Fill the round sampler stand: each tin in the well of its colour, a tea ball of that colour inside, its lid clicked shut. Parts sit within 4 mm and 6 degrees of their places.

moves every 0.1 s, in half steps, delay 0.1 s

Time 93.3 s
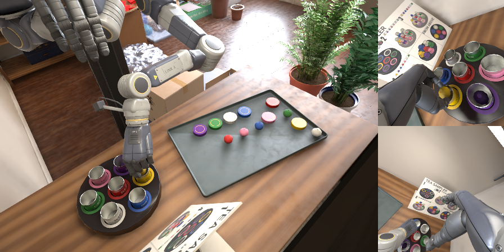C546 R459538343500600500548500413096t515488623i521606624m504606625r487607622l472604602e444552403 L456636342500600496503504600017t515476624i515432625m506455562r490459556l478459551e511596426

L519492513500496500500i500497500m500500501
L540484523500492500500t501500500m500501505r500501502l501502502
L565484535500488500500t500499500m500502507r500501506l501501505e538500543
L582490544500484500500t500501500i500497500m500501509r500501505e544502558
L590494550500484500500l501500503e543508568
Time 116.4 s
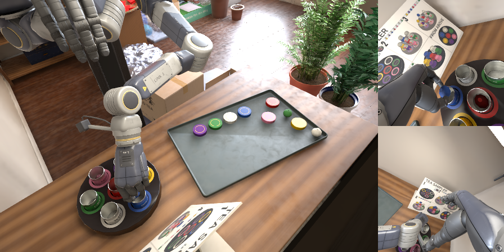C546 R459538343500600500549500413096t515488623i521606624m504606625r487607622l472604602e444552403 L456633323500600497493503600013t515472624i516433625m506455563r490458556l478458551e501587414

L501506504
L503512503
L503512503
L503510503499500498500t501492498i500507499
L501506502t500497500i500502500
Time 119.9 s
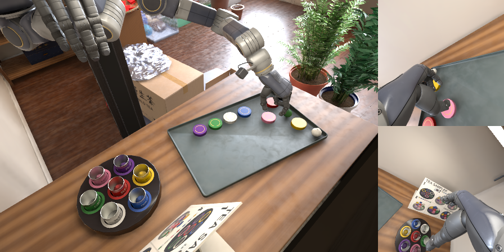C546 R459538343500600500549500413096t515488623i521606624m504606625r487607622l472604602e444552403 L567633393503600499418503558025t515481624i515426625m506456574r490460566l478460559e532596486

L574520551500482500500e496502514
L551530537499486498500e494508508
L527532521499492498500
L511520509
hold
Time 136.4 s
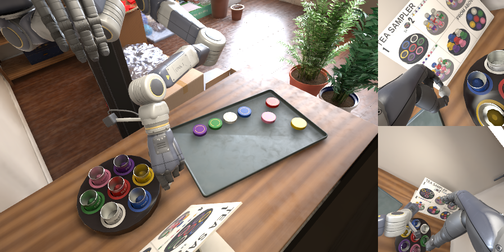C546 R459538343500600500548500413096t515488623i521606624m504606625r487607622l472604602e444552403 L474630327501600497474503597013t515472624i515433625m507455563r490457556l478458551e512588422

L403500462500516500500
L403500462498516501500
L406502464498516501500
L412504466498516501500e431484464
L432510474498512501500
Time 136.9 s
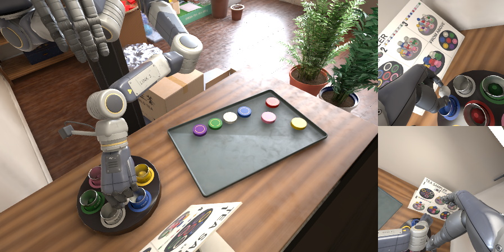C546 R459538343500600500548500413096t515488623i521606624m504606625r487607622l472604602e444552403 L447630317500600497490503599013t515472624i515433625m507455563r490457556l478458551e493585410

L456512484498508501500
L479510494
hold
Lt502490498i501511497
L501498502
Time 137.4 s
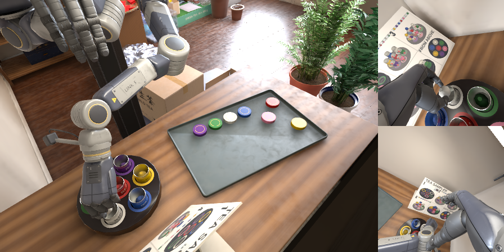C546 R459538343500600500549500413096t515488623i521606624m504606625r487607622l472604602e444552403 L439633313500600496495504600013t515472624i515433625m507455563r490457556l478458551e484584406

hold
hold
L501504504
L501512504
L501514504
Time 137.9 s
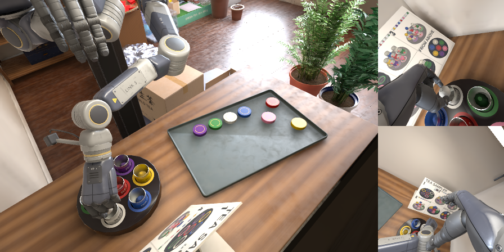C546 R459538343500600500548500413096t515488623i521606624m504606625r487607622l472604602e444552403 L439634313500600496495504600013t517472624i515433625m507455563r490457556l478458551e484584406

L499510502501500498500t500492498i501508498
Lt500497499i500503499
L499500502500500500500t500501500i500499500
L501500502t500502500i500498500
Lt500503500i500497500
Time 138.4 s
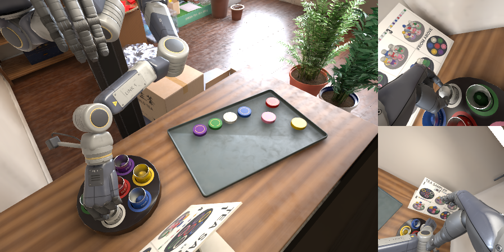C546 R459538343500600500548500413096t515488623i521606624m504606625r487607622l472604602e444552403 L439636314501600497495503600015t516474624i515432625m507455563r490457556l478458551e483585406

Lt500503500i500497500
L502496506t500504500m500500501r500500501l500500501
L513490521500498500500t499503500m500501505r500500503l500501504
L529484539m500500506r500501504l500501503
L545486560500496500500m500500506r500502507l501502505
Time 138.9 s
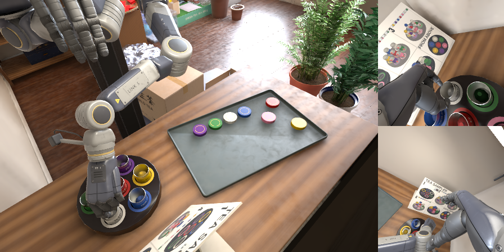C546 R458538343500600500548500413096t515488623i521606624m504606625r487607622l472604602e444552403 L441635316501600497494503600021t516478624i515429625m507456566r490458558l478459553e486585407

L558490576500494500500t499504500i500496500m499500506r500501504l500501503e582518544
L565494583500494500500t499513500i500487500m500500502r500499503l500500503e582516551
L565498585502494499500i500487500m500500502r500500502l500500502e576518559
L563500585502494499500m500501503e569520563
L563500585502494499500e562520567
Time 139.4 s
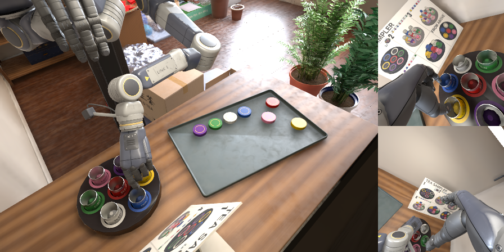C546 R459538343500600500549500413096t515488623i521606624m504606625r487607622l472604602e444552403 L458633337501600496488504599038t515489624i515417625m507456572r490459564l478460558e507590420

L565500583502492499500r500500502l501500501e557520573
L565500583502492499500r500500502e553518578
L563502585504494499500r500501501e548516584
L563500585504494499500l500501501e541514588
L563500584502494499500e536512594
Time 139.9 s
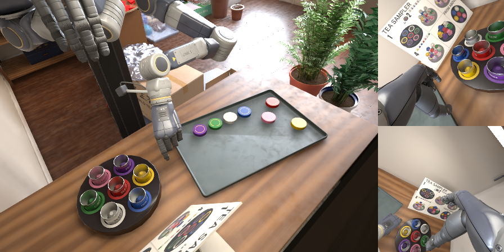C546 R459538343500600500548500413096t515488623i521606624m504606625r487607622l472604602e444552403 L476633360501600497482504598041t515491624i515415625m506457574r490460566l479460559e524596442

L565502583502494499500e532510599
L565506583502494499500e523510606
L563512584502494499500e512508609
L559522578502494499500e502510610
L550532569502494499500e492510600
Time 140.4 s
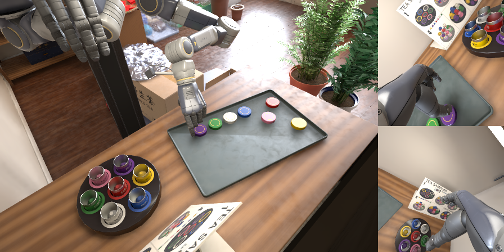C546 R459538343500600500549500413096t515488623i521606624m504606625r487607622l472604602e444552403 L495635382501600497476503597041t515491624i515415625m506457574r490460566l478461560e531599471

L533538547
L515538523
L504524507
L501508502
hold
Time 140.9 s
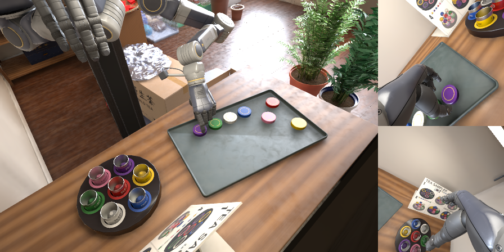C546 R459538343500600500548500413096t515488623i521606624m504606625r487607622l472604602e444552402 L501643391501600497474503596041t515491624i515415625m506457574r490460566l478461560e528603488

hold
hold
L496498501
L496504499
L496516499501500502500
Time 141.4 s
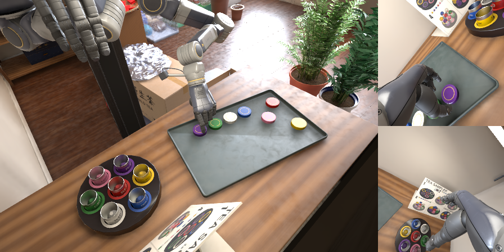C546 R459538343500600500549500413096t515488623i521606624m504606625r487607622l472604602e444552403 L502643391501600498474503596041t515491624i515415625m506457574r490460566l478461560e528603488

L496524499
L498528501
L498522501t500495500i500506500
L498514501
L498508501
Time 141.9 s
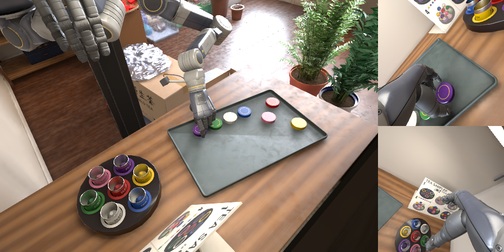C546 R459538343500600500549500413096t515488623i521606624m504606625r487607622l472604602e444552403 L501650391500600498474502596037t515489624i515418625m506457574r490460566l478461560e526605489

Lt500496500i500505500
Li500505500
Lt500497500i500505500
Li501503500
Lt501490499i502509499m500500497r500499498l500499498
L496484499t501484498i502515498r500500497l501500497
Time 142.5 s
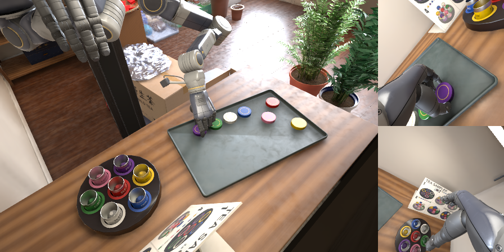C546 R459538343500600500548500413096t515488623i521606624m504606625r487607622l472604602e444552403 L501650391500600498474502596032t515486624i515423625m506457574r490460566l478461560e526606489

L493460498t501483497i501516497m500500497l501499497
L478438488500504500500t501482497i501518496m500500497r500500497l501499497e521476466
L457426475500508500500t501482497m500500497r500500497e525472438
L436432461500512500500m500500497l500500498e522476412
L421452451500516500500m500500497r500500497l500500498e511484397
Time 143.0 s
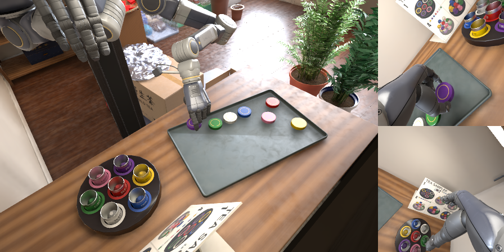C546 R459538344500600500548500413096t515488623i521606624m504606625r487607622l472604602e444552403 L495636387500600498478502597030t515485624i515424625m506457569r490460561l479460555e530601482

L411472445500518500500e497488392
L406486443500518500500m500500497r500499497l500499498e484492392
L406494443498518499500e476494399
L406498443498518499500m500500497l500499498e467494403
L406498443500518500500m500499498r499499498e459492406
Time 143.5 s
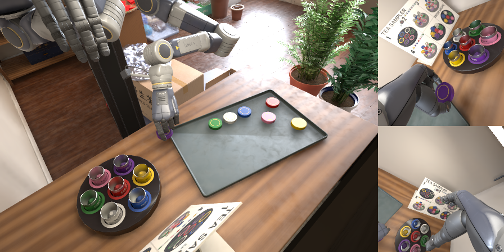C546 R459538343499600500548500413096t515488623i521606624m504606625r487607622l472604602e444552403 L470631371500600498495502600030t515485624i515424625m506457565r490459558l479459552e528598452

L406500443500518500500e455490413
L408502444498518501500e451488421
L411504445498518501500m500499499r500498499e450488429
L424508454498516501500e452494443
L444512467498512501500e462498463
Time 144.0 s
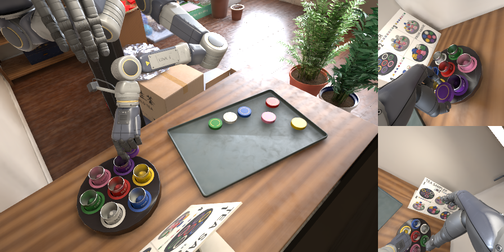C546 R459538343500600500548500413096t515488623i521606624m504606625r487607622l472604602e444552403 L445632356500600498512502599030t515485624i515424625m506455563r490458556l478459551e514595428

L467512481
L488506493498502501500
L498500501
hold
hold
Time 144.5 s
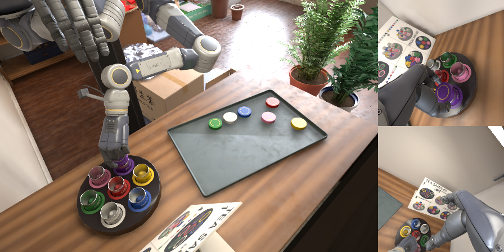C546 R459538343500600500549500413096t515488623i521606624m504606625r487607622l472604602e444552403 L439634352500600498516502599030t515485624i515424625m506455563r490457556l478459551e508594423

hold
hold
L501500502
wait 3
L499502502t502472494i504527493r500500501
L497506503t503464490i505534489
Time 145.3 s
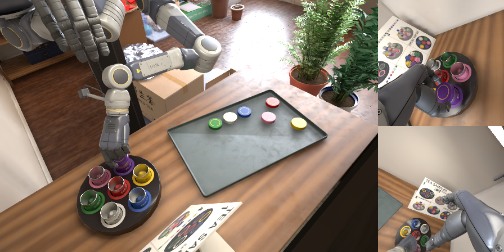C546 R459538343500600500548500413096t515488623i521606624m504606625r487607622l472604602e444552403 L439634352500600497516503599030t515485624i515424625m506455563r490457556l478459551e509595423

L497508503501500502500i505535489
L499508502t503463489r500500499
L499508502i504536488
L499510502
L499510502
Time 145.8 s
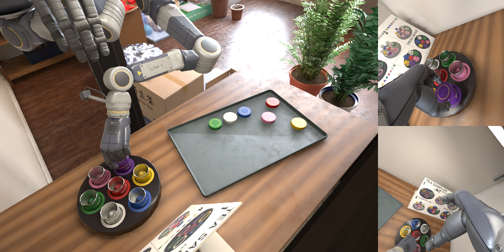C546 R459538343500600500548500413096t515488623i521606624m504606625r487607622l472604602e444552403 L439636352499600498516502599029t514484624i515424625m506455563r490457556l478459551e508596424

L499508502
L498508501
L499512502
L499514502
L501518502
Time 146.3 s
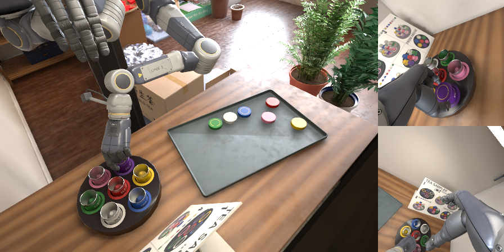C546 R459538344500600500549500413096t515488623i521606624m504606625r487607622l472604602e444552403 L439638352499600497516503599029t515484624i514424625m506455563r490457556l478459551e508597425

L501518502
hold
L499516502
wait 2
L499508502t501481497i503519497
L499502502t500499500i500501500
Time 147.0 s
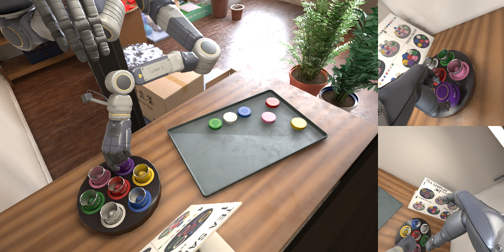C546 R459538344500600500548500413096t515488623i521606624m504606625r487607622l472604602e444552403 L439639352499600497516503599029t515484624i514424625m506455563r490457556l478459551e508598425

L499502502t500502500i500499500
Lt500503500i500498500
Lt500503500i500497500
Lt500507500i500493500m500501503r500501502l500501502
L499496502t500504500m500501507r500503503l501503503
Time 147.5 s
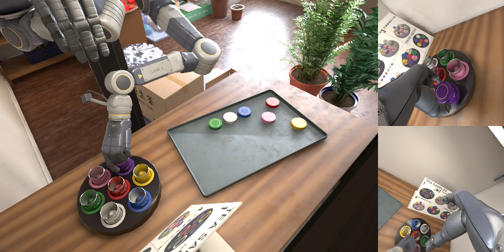C546 R459538343500600500548500413096t515488623i521606624m504606625r487607622l472604602e444552403 L439639352499600498516502599035t514488624i514420625m506455563r490457556l478459551e508598425

L501490502i501497500m500502507r500502506l500502505
L506474505t501499500m500501507r500501503e507484496
L514458511500496500500i501501500m500500505r500500502l500500502e514478498
L539462526500490500500r500499504l501500502e531488520
L567474543500484500500t500501500i500499500e545500545
